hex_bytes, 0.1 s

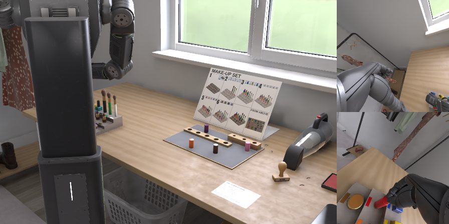R -488 640 1844, 0 100 0, -56 0 83, 0, tips 13 37 104, 20 43 105, 5 41 105, -8 34 50, -18 34 45. L -489 160 1830, 0 100 0, 13 0 -99, 81, tips 13 10 103, 18 -89 104, 3 -90 105, -11 -90 102, -24 -88 86. Base. Camera 1511, 0 36 93, 100 0 0

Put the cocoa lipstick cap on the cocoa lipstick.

8017FA7E0800800800FF07F77B381D80B81781280482181E80080D7F880080D807800800800800800800000800800800800800800800800800800800800800800800800800800
